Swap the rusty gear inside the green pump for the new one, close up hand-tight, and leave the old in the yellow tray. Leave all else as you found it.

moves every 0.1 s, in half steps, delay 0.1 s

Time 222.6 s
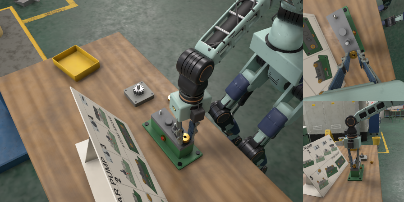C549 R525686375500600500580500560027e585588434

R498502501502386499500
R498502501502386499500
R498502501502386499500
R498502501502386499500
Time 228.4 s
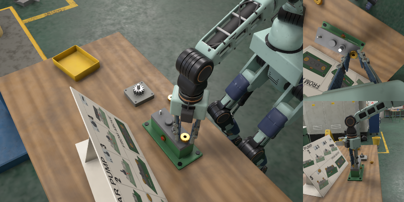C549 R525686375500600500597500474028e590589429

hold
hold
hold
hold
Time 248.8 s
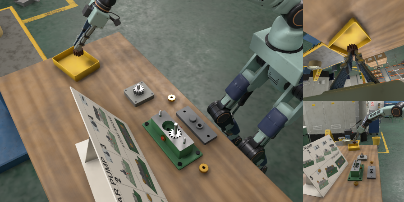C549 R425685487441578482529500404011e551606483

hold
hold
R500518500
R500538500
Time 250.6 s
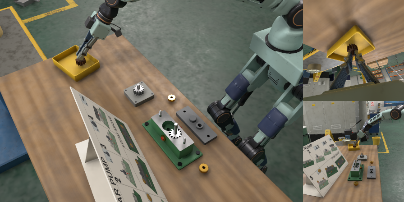C549 R425697487441579482529500404011e549611483

R500504500
R500504500
R500504500
hold
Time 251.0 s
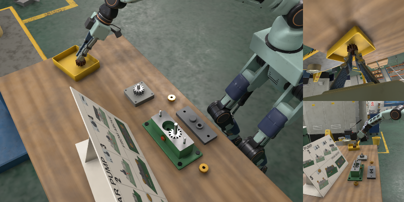C549 R425698487441579482529500404011e548612483

R500504500
R500506500
R500500500
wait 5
R500500500500500500519
hold
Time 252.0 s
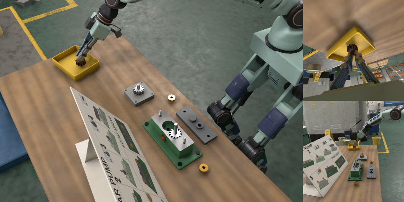C549 R425698487441579482529500404012e548612483

hold
hold
R501498502
R508484502502498499500
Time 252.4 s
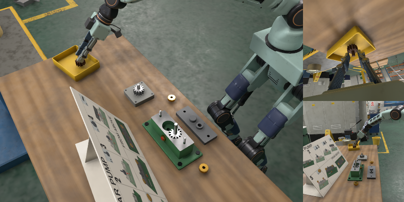C549 R425698487441579482529500404030e548612483

R515466503502494499506
R527446498501490497500
R542440492501488497507
R562452471501486497500
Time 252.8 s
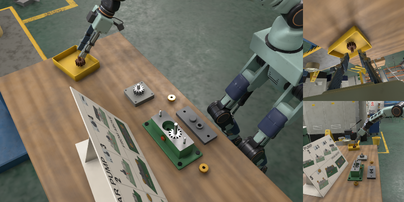C549 R431687487443579479535501406038e553602484

R579472449501486497500
R590484433501484495500
R599488423501482495503
R602492424502480496500
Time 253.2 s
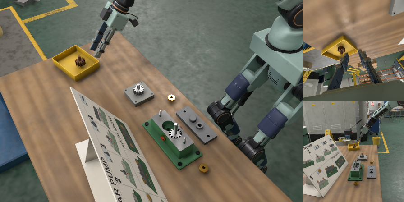C549 R450682473447581474546501411041e565584480

R601492422500480496500
R602492421500480496500
R601492422501480497503
R595492425500480496500
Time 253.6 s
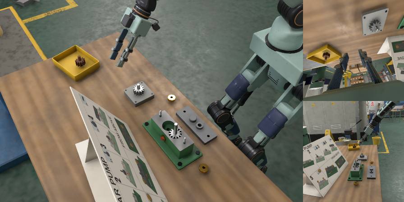C549 R472680457452581467558502419044e579572478

R589496431500482496500
R568512446501486497500
R548528463499488498500
R523536480499490498500
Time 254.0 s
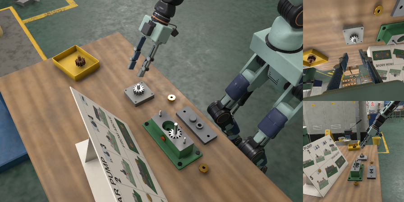C549 R488682445457582462567501426044e586567478

R509536495499494498500
R502524499499496498500
hold
R500500500
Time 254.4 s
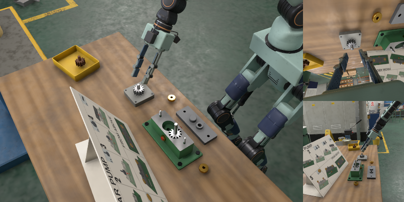C549 R489687444459582461569500428044e583569479

hold
hold
hold
R497510499500500500494
R495520496500500500485
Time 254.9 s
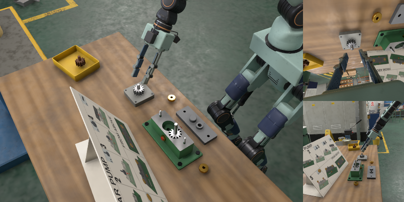C549 R489688444459582461569500428044e583569479

R492528495
R494532497500500500482
R496530498
R497522499
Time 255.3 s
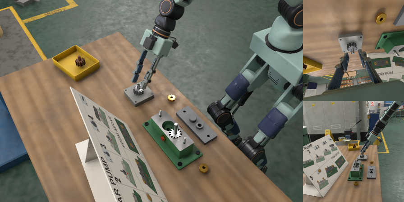C549 R488694443459582461569500428026e578572480

hold
R500502500
hold
R500500500500500500474
hold
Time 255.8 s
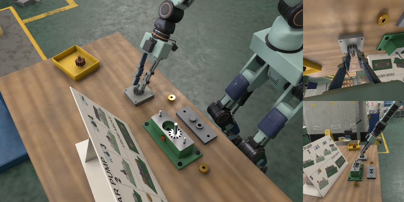C549 R488696443459582460569500428026e577573480

hold
hold
hold
hold
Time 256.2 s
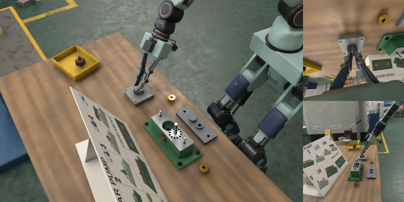C549 R488696443459582460569500428011e577573480

hold
hold
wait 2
R500490500
R500476500500498500500
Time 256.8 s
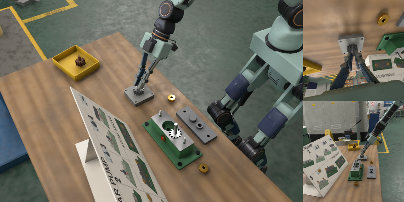C549 R488696443459582460569500428011e578573480

R502454499500496500500
R503436498500494500500
R511420487502492499500
R518412468502490499500
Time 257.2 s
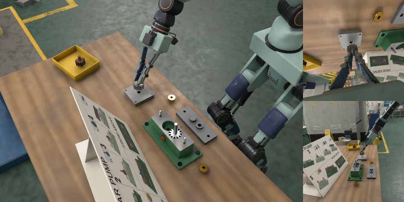C549 R488684443461582459572500431011e585568478

R530426441500490500500
R541452420500490500500
R550476403500490500500
R555492396500490500500
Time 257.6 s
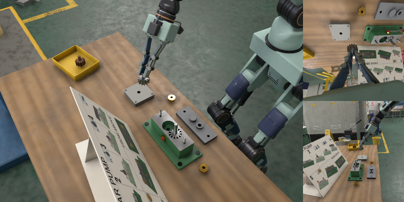C549 R496671428464583457577500436011e595563473

R555498396498488501500
R555500396497488499500
R551500405499490498500
R544506416500490500500
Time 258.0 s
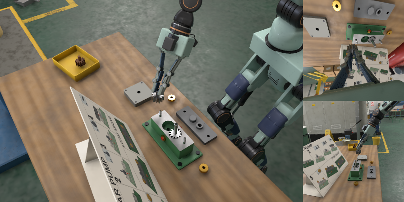C549 R508670406468583454582500443011e599563467

R530526441498490501500
R516546468498494501500
R506554487498494501500
R502550496500494500500
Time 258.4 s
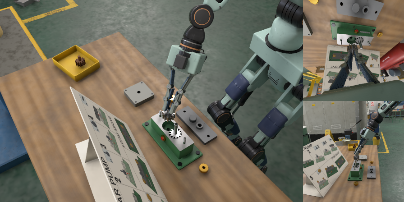C549 R514677394470582452585500448011e595565464

R500536500
R500520500
R501506502
hold
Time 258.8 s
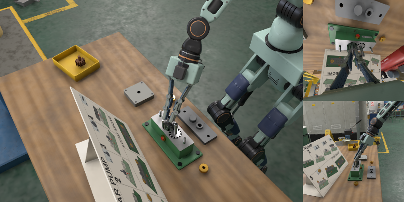C549 R514684394471582451586500450011e591567464

hold
R500500500
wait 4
R500500500
R498502501
hold
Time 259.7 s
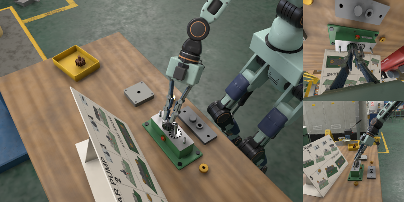C549 R514685394471582451586500449011e590568464

R500502500498498501500
hold
R501502502
R500502500
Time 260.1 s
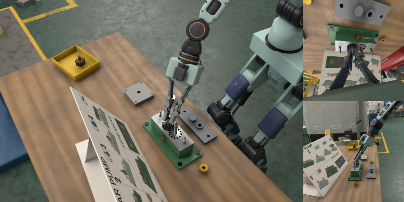C549 R514685394471582450587500450011e590568464

R500502500
R500502500
R500504500
R500506500
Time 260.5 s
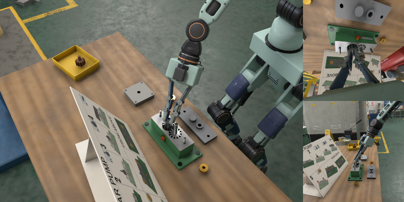C549 R514686394471582450587500450011e589568464

R500508500
R500508500
R500508500
R500508500
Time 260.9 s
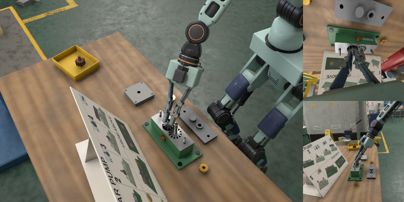C549 R514688394471582451587500450011e588569465

R500508500
R500508500
R500508500
R500508500
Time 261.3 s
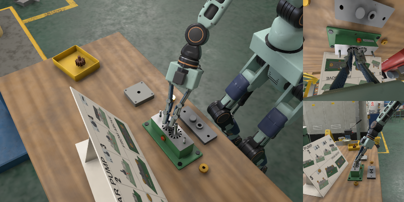C549 R514690394471582450587500450011e586570465

R500500500
hold
hold
hold
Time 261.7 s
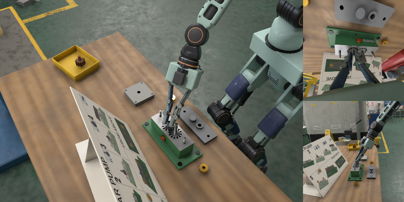C549 R514690394471582450587500450011e586570465

hold
hold
R500500500500500500512
hold
hold
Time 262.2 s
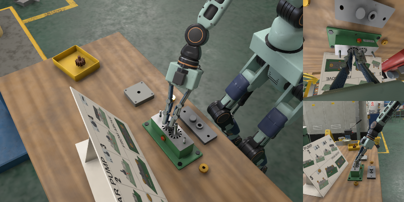C549 R514690394471582450587500450018e586570465

hold
R501496502
R505484509
R512470516502500499503
